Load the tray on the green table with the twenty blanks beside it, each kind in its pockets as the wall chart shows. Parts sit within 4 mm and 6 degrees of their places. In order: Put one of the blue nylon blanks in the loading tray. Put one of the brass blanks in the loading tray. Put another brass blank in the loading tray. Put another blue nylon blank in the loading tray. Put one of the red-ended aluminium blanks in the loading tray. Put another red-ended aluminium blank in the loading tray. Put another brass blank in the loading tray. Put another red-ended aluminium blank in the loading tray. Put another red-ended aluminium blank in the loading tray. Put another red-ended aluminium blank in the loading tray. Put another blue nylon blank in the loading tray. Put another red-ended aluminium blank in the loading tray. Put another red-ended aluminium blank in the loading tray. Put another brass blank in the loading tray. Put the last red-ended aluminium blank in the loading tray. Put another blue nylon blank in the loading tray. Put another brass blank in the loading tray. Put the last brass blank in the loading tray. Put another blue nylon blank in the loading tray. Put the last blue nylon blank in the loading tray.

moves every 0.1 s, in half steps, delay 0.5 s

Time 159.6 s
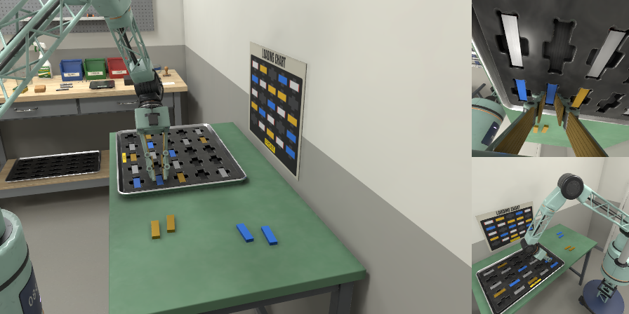C523 R427657570516582445596500528026e394492551

R507458438503502501500
R510476412503504501500
R514490397
R515496395501504502500
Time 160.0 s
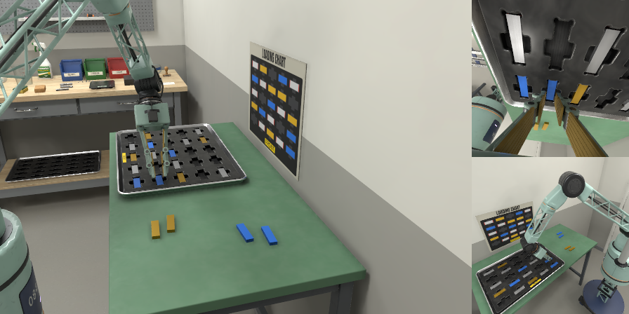C523 R427651569516582445596500528026e394487548

R512498394501504502500
R514498393503502501500
R513500395503502501500
R512500394501504502500
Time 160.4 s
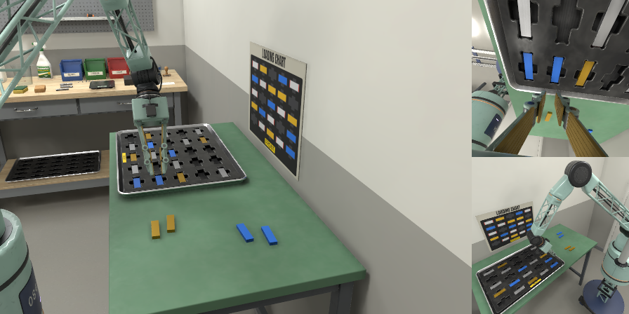C523 R429645555515583447596499527026e395477540

R515500395501504502500
R512500394
R514504393501502502500
R513512400500502500500
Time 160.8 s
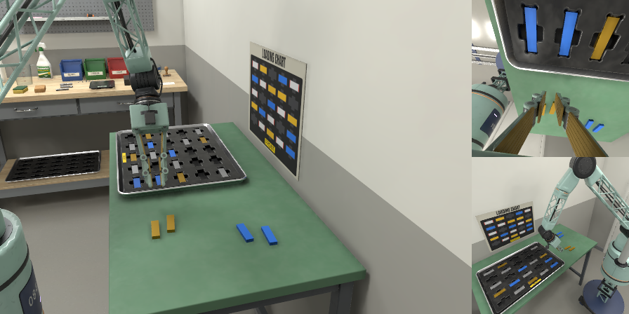C523 R432645530514585449597499525026e401466527

R511524419500502500500
R506532444500502500500
R505532469
R503524487
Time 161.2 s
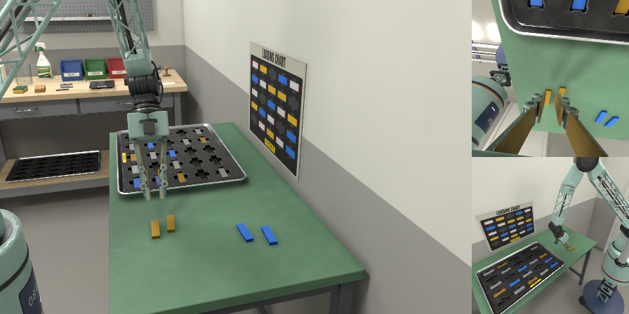C523 R435646508512586451597500523026e409460518

R501512497
R500504500
hold
hold
